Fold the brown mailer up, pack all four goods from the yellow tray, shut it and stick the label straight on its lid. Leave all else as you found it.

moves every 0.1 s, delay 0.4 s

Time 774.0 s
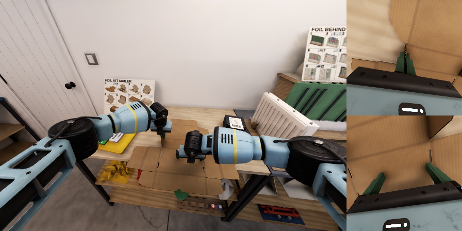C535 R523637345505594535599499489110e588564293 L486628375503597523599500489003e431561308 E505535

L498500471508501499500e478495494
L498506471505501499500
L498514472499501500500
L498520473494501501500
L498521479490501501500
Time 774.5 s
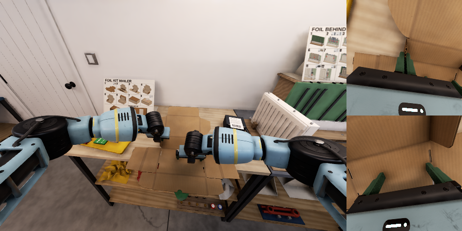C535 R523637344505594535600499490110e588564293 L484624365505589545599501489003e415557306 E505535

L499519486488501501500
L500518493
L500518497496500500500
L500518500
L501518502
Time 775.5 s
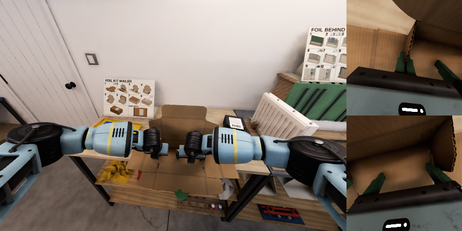C535 R523637345505593535600499490110e588565293 L483636349504592538599500489003e411562304 E505535

R501498494499501501500 L500512504499500500490
R502481484501500501466
R501474470506500501500 L500512503
R499481453509501500460
R498493444509501499460
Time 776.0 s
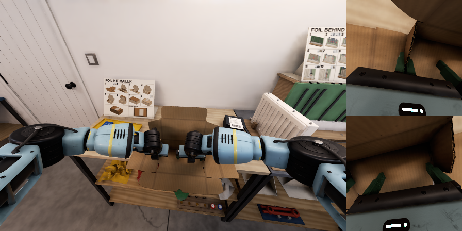C535 R524637345505593535599499490110e588565293 L483637349504592538599500488003e412563304 E505535

R499498442509500499460
R499501442509500499460
R499504443508500499460
R498514450506500499465
R497525462504501499500e478519504
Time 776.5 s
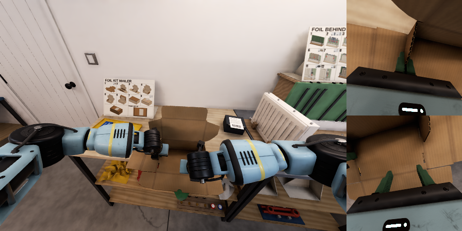C535 R523628321505588548599500490057e596561291 L483637349504593538599500488002e412562304 E505535

R499534489e483509503
R501537515e496505500
R503537525499500500500
R503530523
R502505516
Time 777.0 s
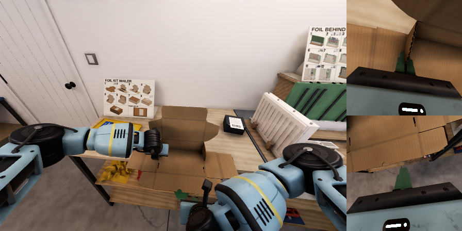C535 R522635295506581559599500490000e589570291 L483637349504593538599500488002e412563304 E505535

R501479508
R500466507
R501465510
R501467516499500500500
R501471522497500500500
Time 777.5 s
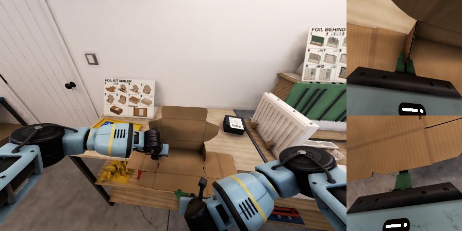C535 R523645305506581559599500490000e588572291 L483637349504593538599500488002e412563304 E505535

R502477528492500501500
R502483532487500502500e515484496
R503491535484500502500e511492496
R503499536484500502500
R502505534486500502500
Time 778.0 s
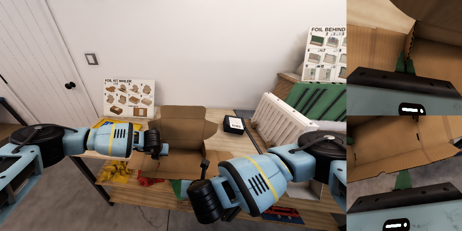C535 R523628311506584555599499490000e593560292 L483637350505592538599499489002e411563304 E505535

R502510529489500502500
R501508518494500501500
R500503506
R499496493504500499500
R498492483509500499500
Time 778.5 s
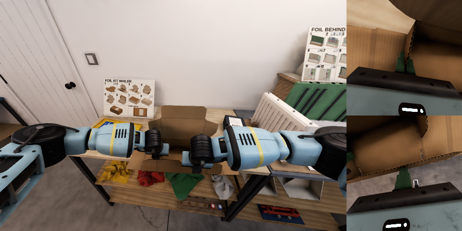C535 R525626327503596529599500490000e596555291 L483638350503592538600501490002e412563304 E505535

R498493477513500499500
R498498474514500499500
R500507470515500498500
R506513469513500498500
R522513476504500500500
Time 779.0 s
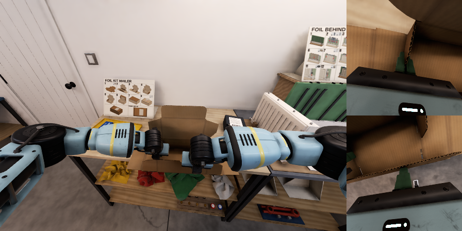C535 R525625324504594534599500490000e596555291 L483638350503592538599500490002e412563304 E505535

R540511486495500501500
R548511494491500501500
R546513500491500501500
R534518510494500500500
R522520517
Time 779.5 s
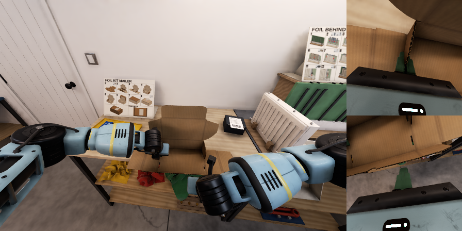C535 R531629309505586551599500490000e600558289 L484637350504592538599500489002e412563304 E505535

R511514513
R504505506
hold
hold
hold
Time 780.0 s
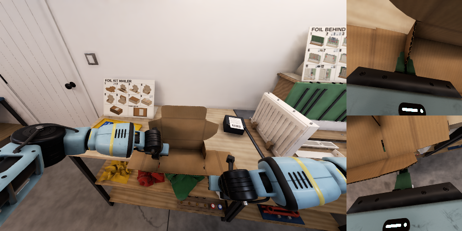C535 R550637312505591542599500490000e618558276 L483637350504592538599500489002e412563304 E505535

hold
hold
R499501502
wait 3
R503495514e500492501
R505490528e499487503
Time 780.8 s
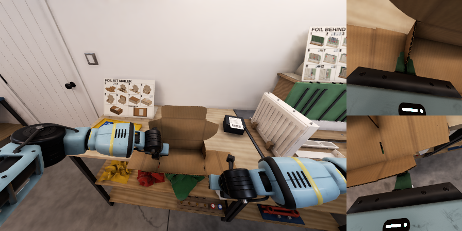C535 R550637313505591542599500490000e618558276 L483637350504592538599500489002e412563304 E505535

R498488533e494489507
R488489531e487493512
R477490526e478495517
R470495518e474498519
R467500508e473502518
R465503498
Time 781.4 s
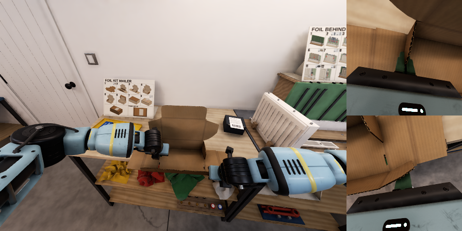C535 R551634322505591541599499490000e617555278 L483637350504592538599500489002e412563304 E505535

R471507488
R478509485
R488507489
R497502498
R506498507
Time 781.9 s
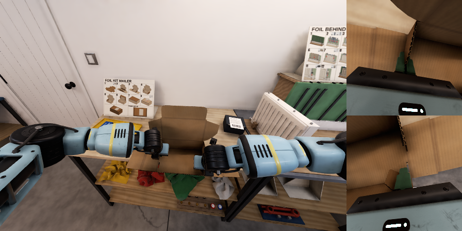C535 R536631329504591542600500490000e604554287 L483637350504592538599500489002e412563304 E505535

R513495514
R520494515
R525495513
R528498506
R528498500
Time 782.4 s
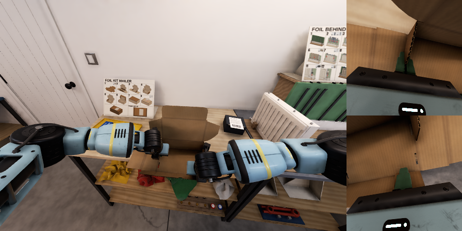C535 R531633325505591542599500490000e600556289 L483637350504592538599500488002e412562304 E505535

R522487501499500500500
R514473505499500500534
R503462501e508475494
R494460493500500500540e501475498
R487472489501500500538
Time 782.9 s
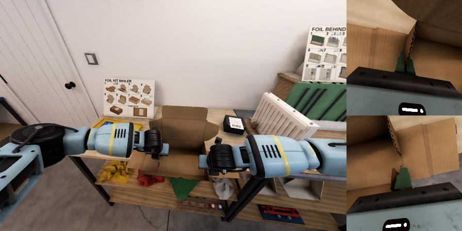C535 R544630329505591542599500490000e610553283 L483637350504592538599500488002e412562304 E505535

R483488489
R488497494
hold
L498512499499500500500
hold
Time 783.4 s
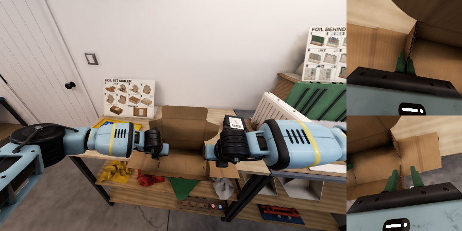C535 R545613327504591542599500490041e614543280 L483637350504592538599500488002e412563304 E505535

hold
R501515506
R502530510500500500492
R501539511
R500540511500500500481
R500537512
